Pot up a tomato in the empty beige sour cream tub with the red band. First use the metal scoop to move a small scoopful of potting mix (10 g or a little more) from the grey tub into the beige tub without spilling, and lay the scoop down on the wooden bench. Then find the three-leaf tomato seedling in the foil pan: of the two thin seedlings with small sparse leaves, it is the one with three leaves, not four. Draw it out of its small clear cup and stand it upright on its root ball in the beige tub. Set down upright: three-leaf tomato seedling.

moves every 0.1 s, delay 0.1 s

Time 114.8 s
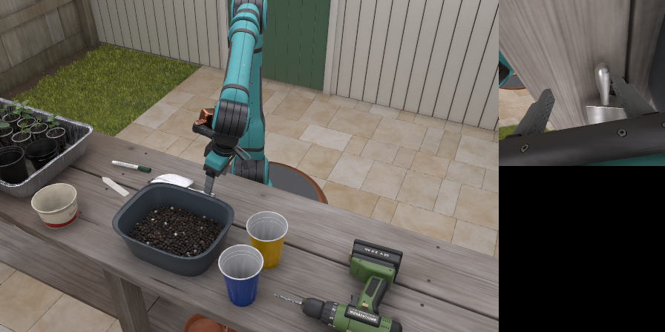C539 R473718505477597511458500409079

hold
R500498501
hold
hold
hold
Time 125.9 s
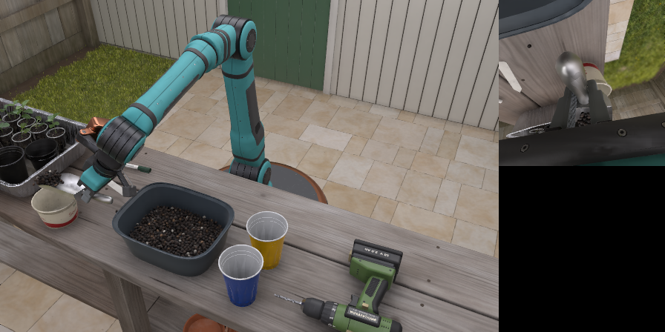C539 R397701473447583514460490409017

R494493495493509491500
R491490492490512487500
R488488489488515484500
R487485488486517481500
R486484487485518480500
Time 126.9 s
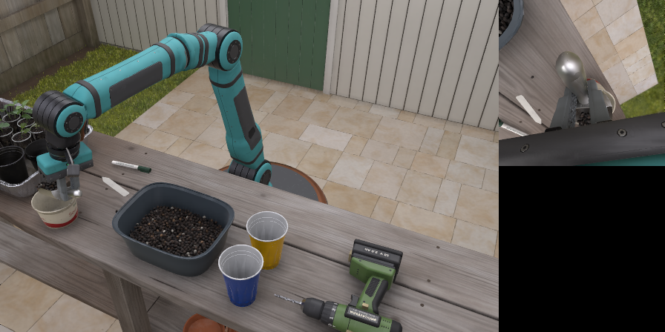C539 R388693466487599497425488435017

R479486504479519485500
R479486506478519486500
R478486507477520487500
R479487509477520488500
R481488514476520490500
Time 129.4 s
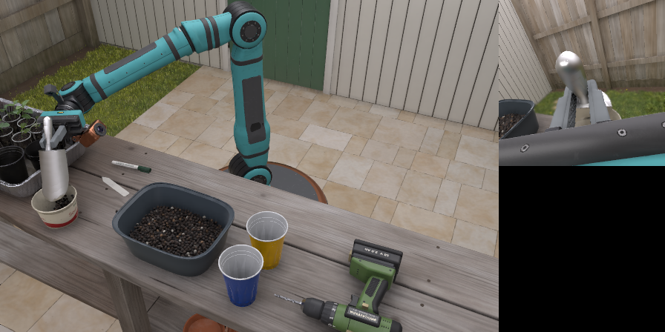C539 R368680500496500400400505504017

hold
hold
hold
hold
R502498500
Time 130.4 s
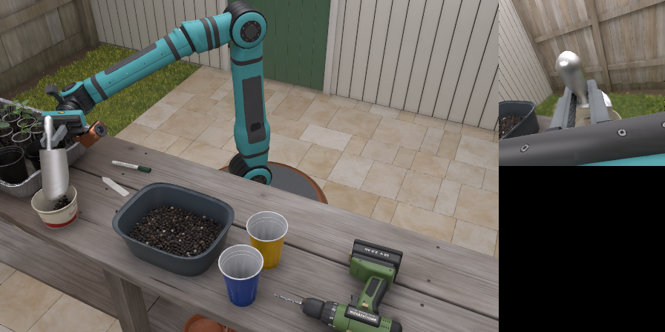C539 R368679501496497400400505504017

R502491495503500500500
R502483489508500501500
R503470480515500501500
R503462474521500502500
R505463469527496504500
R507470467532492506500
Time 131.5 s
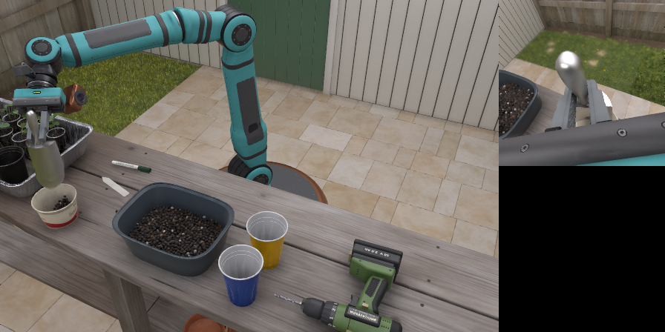C539 R371665484507549413401496490017

R540509495532483514500
R558520509528484517500
R568527520524485518500
R574533526521486518500
R576535529520486518500
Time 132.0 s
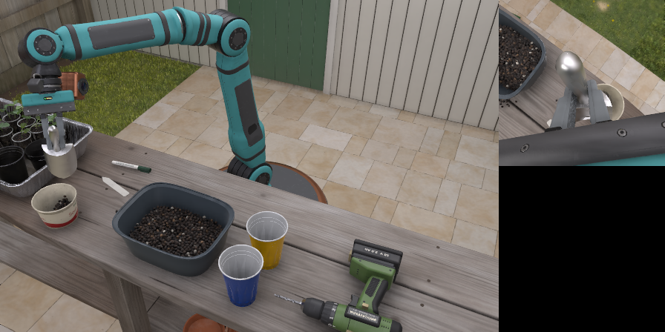C539 R384668479511584446407490465017

R576536529519485518500
R577536530519485518500
R576535530519485518500
R576534530519485518500
R575534529519485518500
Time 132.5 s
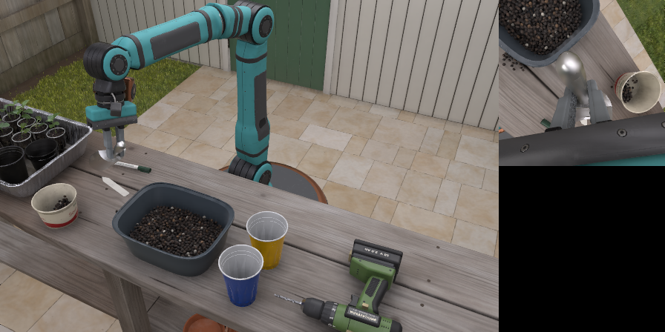C539 R414682490496596471420480444017

R574534529519485518500
R572533528519486518500
R570531527518486517500
R568529526517487516500
R566528525517487516500
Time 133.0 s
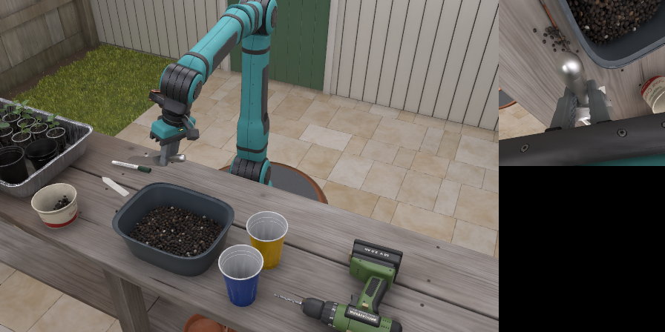C539 R446697502472596496440480422017

R563532524516488515500
R558538522515489513500
R546544517512491510500
R529550511
R515548506504497503500
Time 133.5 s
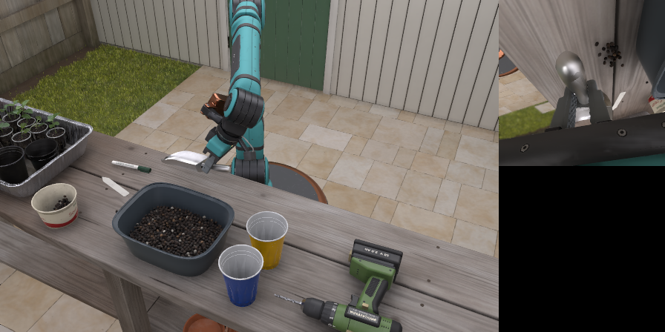C539 R470711510453588510457487411017

R506541503
R503527502
R501514501
R500506501500500500527
R500501501
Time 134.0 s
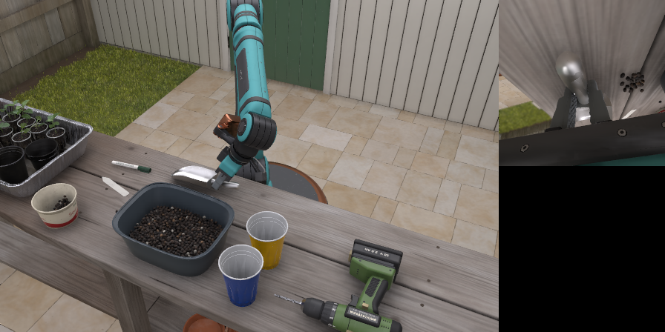C539 R473726512450586511460489409017

hold
hold
hold
hold
hold
hold
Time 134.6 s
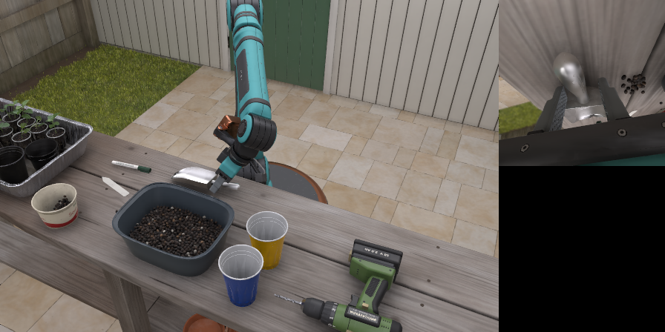C539 R473727512450586512460489409044

R499499501
hold
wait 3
R503489500500500499503
R506476499500500498506
R507456499500500493500
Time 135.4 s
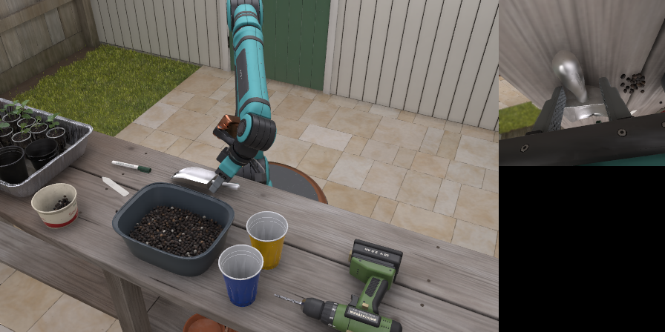C539 R473725511451586512460489409050

R505440500500499487503
R495428504500498482500
R483425509500497479500
R464436515500495481500
R448450519500493485500
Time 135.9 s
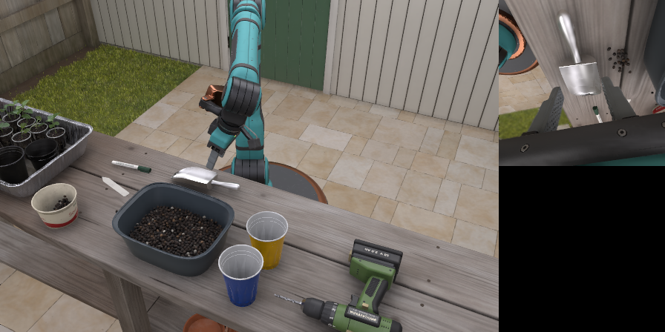C539 R473704512466593511460496408053

R434467523500491489500
R426479526501490493500
R421486528501489495500
R419490528501489497500
R417491529501489497500
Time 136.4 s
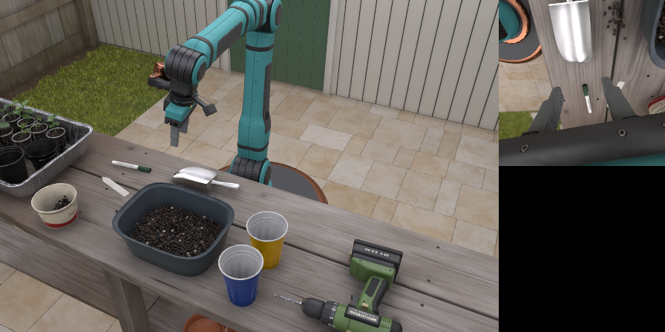C539 R446690521482598508473503404053

R416492529501488498500
R414492530501488498500
R414491530501488498500
R413491531501488497500
R413491530502488497500
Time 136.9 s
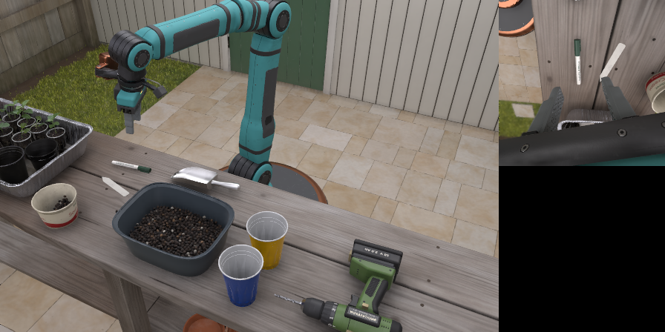C539 R413686532486599506489505401053

R413492531502488497500
R413492531502489497500
R413492531501489497500
R413492531501489497500
R414492530501488497500
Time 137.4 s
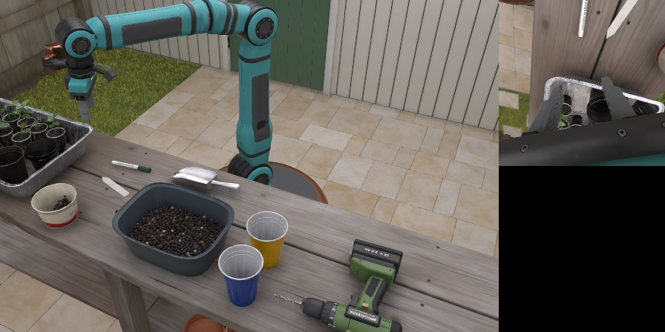C539 R379683544490599506505506400053

R414492530502488497500
R414492530502488497500
R414492530502488497500
R416495530501488496500
R418501528501489496500
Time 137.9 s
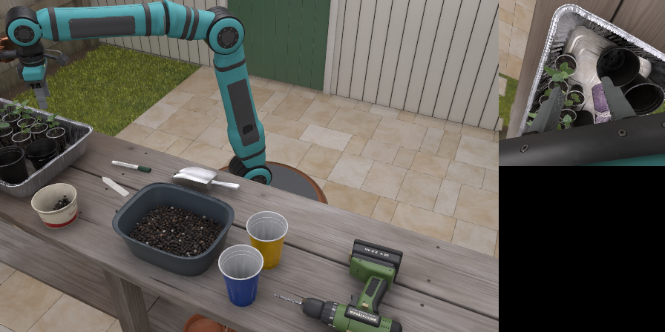C539 R346679555495600506522507403053

R430515524501490497500
R446533517501492498500
R467542509
R484541504
R495530501
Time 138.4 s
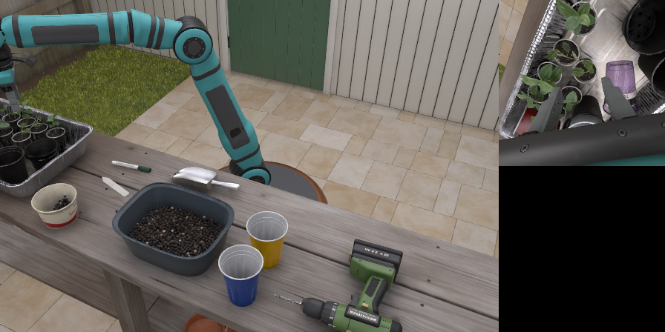C539 R323687562498600506533506406053

hold
R501506500
hold
hold
hold
hold
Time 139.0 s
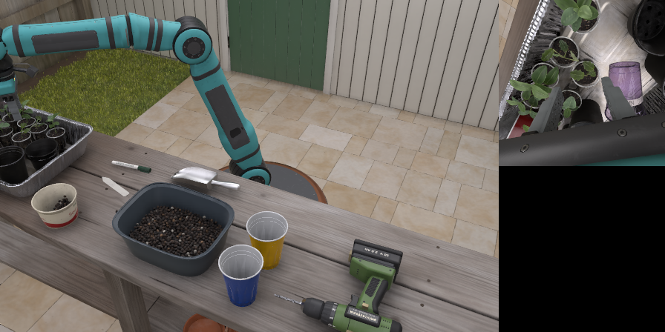C539 R321695563498600506533507406053

hold
hold
R503498500
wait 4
R502507501
R503516501
R503524502
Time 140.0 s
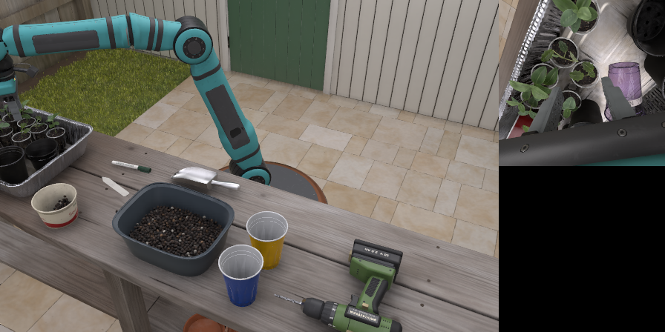C539 R321695562498600506533507406053

R503528502
R502527503
R502525502
R501522502
R501520502
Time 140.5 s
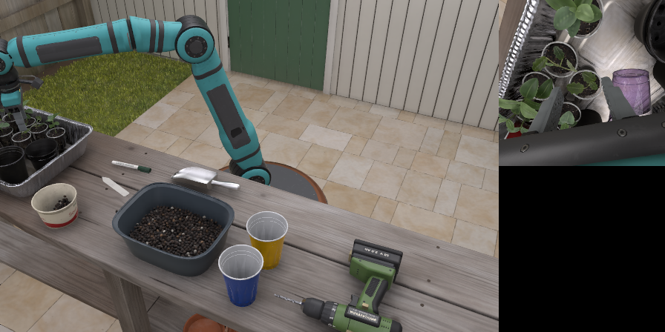C539 R322706563498600506533507406053

R501519502
R501517502
R501511501
hold
hold
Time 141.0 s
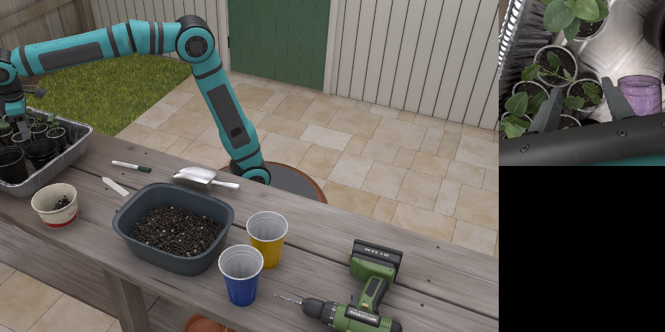C539 R322714564498600506533507406053

hold
hold
R502499500500501500497
R502499501500501500496
hold
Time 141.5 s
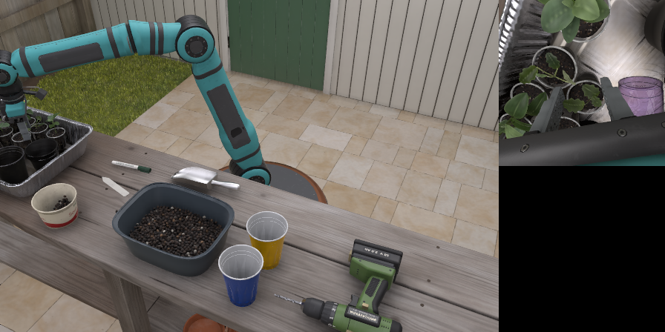C539 R322714564498600506533507406049

R501498501500500500497
hold
R501498500500500500497
hold
R501498500500500500497
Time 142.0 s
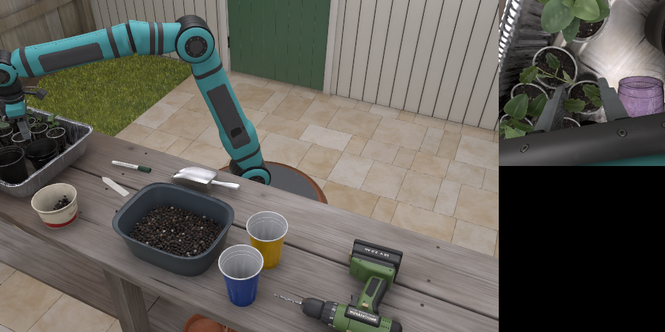C539 R322714564498600506532507406043

hold
hold
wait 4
R502499501502500501500
R502499500505500502500
R502499500509500504500
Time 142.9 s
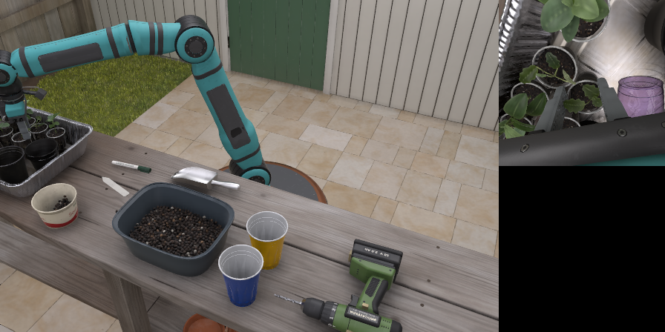C539 R322714564498600507532507406042

R501500500512500505500
R501500500513500505500
R501499500514500505500
R501498500515500505500
R501498500515500505500
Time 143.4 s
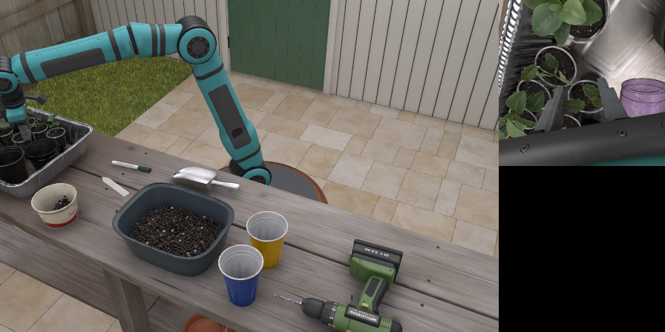C539 R322714563493598521532522408042

R501498499515500505500
R501498500515500505500
R502498499515500505500
R502498500514500505500
R501498500512500504500
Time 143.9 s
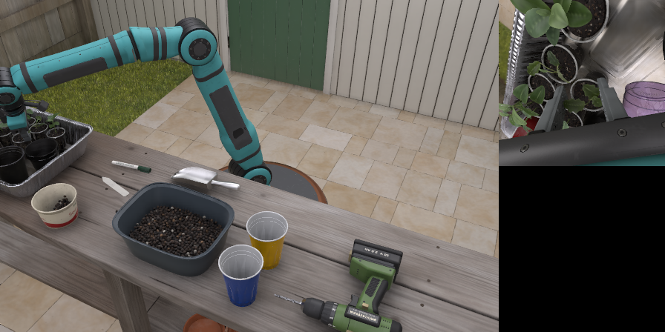C539 R322713563487592538530540413042

R501499500509500503500
R501499501506500502500
R501499501504500502500
R501498501502500501500
R501494501500500500500
